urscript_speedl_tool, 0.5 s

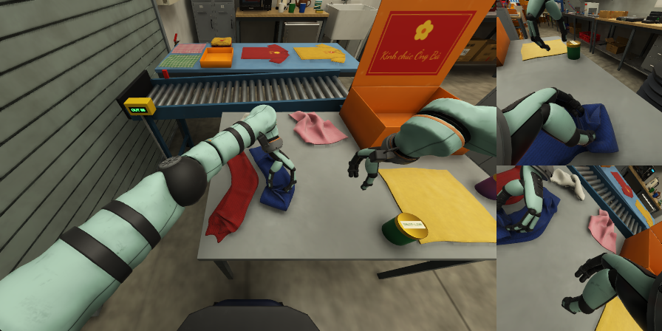R 293 365 254, 0 95 -31, 0 31 95, 40, tips 13 13 104, 18 66 105, 3 65 105. L 93 435 276, -25 74 -62, -97 -23 12, 36, tips 13 -15 105, 18 -63 105, 4 -64 105. Base. Head 0 36. Camera 475, 0 77 64, 100 0 0

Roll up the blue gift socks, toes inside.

speedl(in_tool([0.000, 0.000, 0.000, 0.00, 0.00, 0.00]), a=5) # right
rq_move(128) # right
set_thumb([0.000, 0.000, 0.000]) # right
set_index([0.000, 0.000, 0.000]) # right
set_middle([0.000, 0.000, 0.000]) # right
speedl(in_tool([-0.001, 0.000, -0.004, 0.00, 0.00, 0.00]), a=5) # left
rq_move(141) # left
set_thumb([0.000, 0.000, 0.000]) # left
set_index([0.000, 0.000, 0.000]) # left
set_middle([0.000, 0.000, 0.000]) # left
set_base([0.000, 0.000, 0.000])
set_head([0.00, 0.00])
